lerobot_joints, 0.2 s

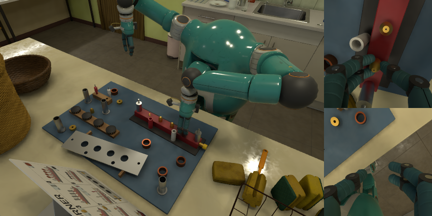R joints 94 99 -54 126 -62 100 -17, 322 -312 212, 0 0 -100, -32 -95 0, 34, tips 0 -27 146, 12 25 147, -12 25 147. L joints 109 64 -91 124 -85 77 -72, 385 150 65, 7 6 -100, -90 -43 -9, 5, tips 0 10 145, 12 -13 146, -12 -12 146. Torso joints 469. Base. Camera 833 493 683, -50 -54 -67, -75 66 2
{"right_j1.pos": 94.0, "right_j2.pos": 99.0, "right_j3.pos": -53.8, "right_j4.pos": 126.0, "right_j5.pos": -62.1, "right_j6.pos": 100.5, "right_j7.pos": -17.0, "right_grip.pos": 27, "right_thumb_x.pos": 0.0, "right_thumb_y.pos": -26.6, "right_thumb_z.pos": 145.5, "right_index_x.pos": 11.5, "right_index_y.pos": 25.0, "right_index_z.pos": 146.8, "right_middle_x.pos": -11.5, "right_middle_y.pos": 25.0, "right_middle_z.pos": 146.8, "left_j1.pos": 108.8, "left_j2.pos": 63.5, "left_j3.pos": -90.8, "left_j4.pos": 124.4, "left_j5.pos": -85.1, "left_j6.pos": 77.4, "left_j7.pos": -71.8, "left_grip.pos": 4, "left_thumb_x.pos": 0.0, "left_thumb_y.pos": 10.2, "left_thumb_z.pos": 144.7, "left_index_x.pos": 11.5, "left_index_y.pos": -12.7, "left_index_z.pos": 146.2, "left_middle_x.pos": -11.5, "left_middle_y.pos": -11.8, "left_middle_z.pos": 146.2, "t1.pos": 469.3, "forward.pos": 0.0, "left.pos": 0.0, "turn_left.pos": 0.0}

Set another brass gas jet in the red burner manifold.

{"right_j1.pos": 94.1, "right_j2.pos": 99.1, "right_j3.pos": -53.7, "right_j4.pos": 126.0, "right_j5.pos": -62.0, "right_j6.pos": 100.6, "right_j7.pos": -17.0, "right_grip.pos": 28, "right_thumb_x.pos": 0.0, "right_thumb_y.pos": -26.5, "right_thumb_z.pos": 145.6, "right_index_x.pos": 11.5, "right_index_y.pos": 25.4, "right_index_z.pos": 146.9, "right_middle_x.pos": -11.5, "right_middle_y.pos": 25.4, "right_middle_z.pos": 146.9, "left_j1.pos": 108.2, "left_j2.pos": 63.8, "left_j3.pos": -89.8, "left_j4.pos": 124.4, "left_j5.pos": -85.2, "left_j6.pos": 78.3, "left_j7.pos": -98.0, "left_grip.pos": 0, "left_thumb_x.pos": 0.0, "left_thumb_y.pos": -1.5, "left_thumb_z.pos": 139.5, "left_index_x.pos": 11.5, "left_index_y.pos": -3.2, "left_index_z.pos": 142.5, "left_middle_x.pos": -11.5, "left_middle_y.pos": -4.3, "left_middle_z.pos": 143.4, "t1.pos": 468.7, "forward.pos": -0.2, "left.pos": 0.0, "turn_left.pos": 0.0}
